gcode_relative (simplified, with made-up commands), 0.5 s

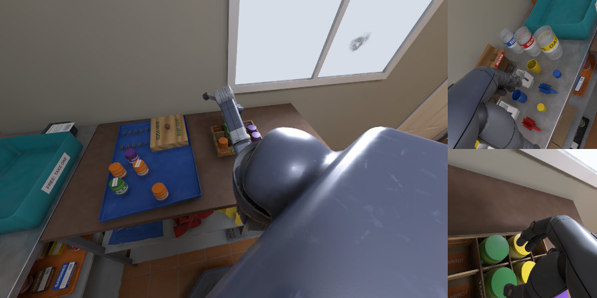R 432 -659 131, 0 -1 -100, 16 -99 1, 56, tips 15 11 125, 24 82 126, 6 82 126, -10 40 63, -22 39 58. L 429 355 347, 0 0 -100, -99 -15 0, 96, tips 15 12 123, 21 -106 124, 4 -106 125, -13 -107 122, -28 -104 102. Base. Head -56 47. Camera 77 -66 661, 38 -56 -73, -83 -56 0

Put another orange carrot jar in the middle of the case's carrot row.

T1 G91 G1 X13.0 Y116.1 Z0.3 A-0.1 B0.1 C7.6 S56.7
T1 M100 (ring) 0.0 -0.1 2.8
T1 M100 (little) -0.1 -1.2 -0.1
T2 G91 G1 X0.0 Y0.3 Z-0.1
